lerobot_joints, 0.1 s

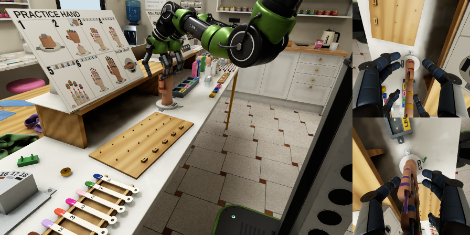R joints -10 8 99 -12 -68 -162, 575 -158 177, 0 -1 -100, -99 13 0, 45, tips 0 -31 146, 12 31 147, -12 31 147. L joints -30 17 88 -20 -70 -148, 575 -20 187, 0 0 -100, 100 2 0, 45, tips 0 32 146, 12 -30 146, -12 -30 146. Torso joints 814. Base. Camera 171 727 433, 34 -82 -46, -92 -40 4
{"right_j1.pos": -9.8, "right_j2.pos": 7.9, "right_j3.pos": 98.6, "right_j4.pos": -12.0, "right_j5.pos": -68.2, "right_j6.pos": -162.5, "right_grip.pos": 36, "right_thumb_x.pos": 0.0, "right_thumb_y.pos": -31.4, "right_thumb_z.pos": 145.5, "right_index_x.pos": 11.5, "right_index_y.pos": 30.8, "right_index_z.pos": 146.8, "right_middle_x.pos": -11.5, "right_middle_y.pos": 30.8, "right_middle_z.pos": 146.8, "left_j1.pos": -29.8, "left_j2.pos": 17.0, "left_j3.pos": 88.1, "left_j4.pos": -20.5, "left_j5.pos": -70.4, "left_j6.pos": -148.4, "left_grip.pos": 36, "left_thumb_x.pos": 0.0, "left_thumb_y.pos": 32.1, "left_thumb_z.pos": 145.8, "left_index_x.pos": 11.5, "left_index_y.pos": -30.4, "left_index_z.pos": 146.1, "left_middle_x.pos": -11.5, "left_middle_y.pos": -30.0, "left_middle_z.pos": 146.4, "t1.pos": 814.4, "forward.pos": 0.0, "left.pos": 0.0, "turn_left.pos": 0.0}

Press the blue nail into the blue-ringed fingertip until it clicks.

{"right_j1.pos": -9.8, "right_j2.pos": 7.7, "right_j3.pos": 97.9, "right_j4.pos": -12.1, "right_j5.pos": -67.3, "right_j6.pos": -162.3, "right_grip.pos": 36, "right_thumb_x.pos": 0.0, "right_thumb_y.pos": -31.3, "right_thumb_z.pos": 145.8, "right_index_x.pos": 11.5, "right_index_y.pos": 30.3, "right_index_z.pos": 147.2, "right_middle_x.pos": -11.5, "right_middle_y.pos": 30.3, "right_middle_z.pos": 147.2, "left_j1.pos": -29.8, "left_j2.pos": 17.1, "left_j3.pos": 87.9, "left_j4.pos": -20.4, "left_j5.pos": -70.4, "left_j6.pos": -148.4, "left_grip.pos": 36, "left_thumb_x.pos": 0.0, "left_thumb_y.pos": 32.1, "left_thumb_z.pos": 145.8, "left_index_x.pos": 11.5, "left_index_y.pos": -31.0, "left_index_z.pos": 145.9, "left_middle_x.pos": -11.5, "left_middle_y.pos": -29.9, "left_middle_z.pos": 146.3, "t1.pos": 814.3, "forward.pos": 0.0, "left.pos": 0.0, "turn_left.pos": 0.0}
